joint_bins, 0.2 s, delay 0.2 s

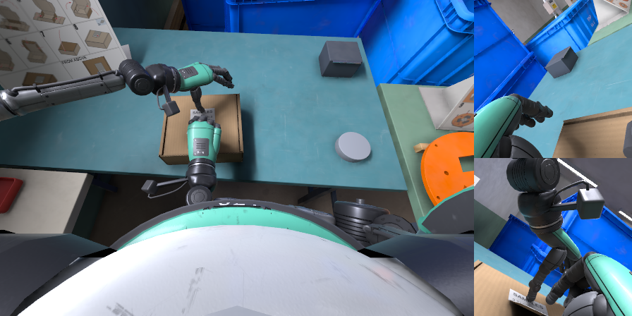R joints 18 11 -81 109 -66 -83 84, 361 100 110, 72 8 -69, 69 -5 72, 6, tips 16 31 124, 16 60 125, 7 43 74, -9 39 65, -22 39 59. L joints 67 58 -88 110 77 -17 -8, 476 66 106, 19 -30 -93, -52 78 -36, 96, tips 19 11 122, 21 -105 125, 4 -107 125, -12 -107 121, -28 -105 102. Torso joints 303. Base. Head 0 63. Camera 91 0 534, 39 0 -92, 0 -100 0

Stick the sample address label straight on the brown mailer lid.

129 154 123 145 111 126 139 11 127 129 128 128 128 128 128 128 128 128 128 128 128 128 128 128 127 128 127 130 128 126 255 127 127 129 128 128 128 128 128 128 128 128 128 128 128 128 128 128 128 128 128 128
